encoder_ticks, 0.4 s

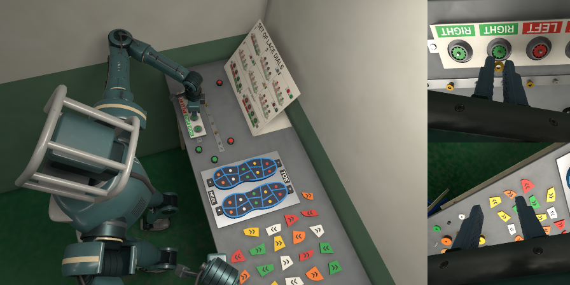R joints 129 63 -97 115 -62 107 -124, 350 -270 311, 0 0 -100, 0 100 0, 44. L joints 60 99 -73 127 86 -77 29, 292 415 69, 0 1 -100, 0 100 1, 13. Torso joints 410. Base. Camera 317 -295 1156, 4 45 -89, 100 -4 3
3513,2762,944,3361,1347,3263,636,44,2728,3176,1221,3495,3021,1167,2382,13,410,0,0,2048

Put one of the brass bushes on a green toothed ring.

3513,2762,944,3361,1347,3263,636,44,2710,3175,1205,3494,3003,1194,2385,9,410,0,0,2048
